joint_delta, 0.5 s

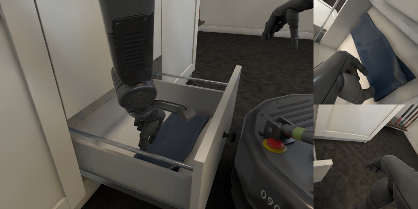R joints 8 13 -50 129 -36 -80 47, 343 -45 389, 0 0 -100, 100 0 0, 96, tips 15 -12 123, 21 106 124, 4 106 125, -13 107 122, -28 104 102. L joints -14 54 -18 86 -35 7 46, 238 426 202, 5 21 -98, -72 69 12, 16, tips 15 -25 124, 15 -69 125, 7 -43 73, -10 -40 66, -21 -39 59. Torso joints 10. Camera -183 545 568, 82 -28 -50, -34 -94 -2

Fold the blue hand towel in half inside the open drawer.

R500500500501500499499500 L209364855716421537402501t500501500i500500500m500500500r500500500l500500500
